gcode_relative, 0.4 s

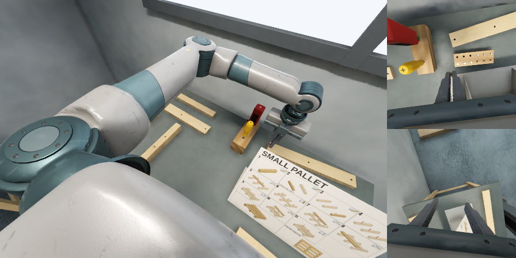R 423 -542 279, 0 0 -100, -91 40 0, 76. L 567 -18 178, 1 -1 -100, 0 -100 1, 6. Base. Head 37 54. Camera 114 42 729, 47 36 -81, 61 -80 0

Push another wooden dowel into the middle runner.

T2 G91 G1 X-37.1 Y86.2 Z-8.3 A0.0 B0.0 C0.0 S0.3
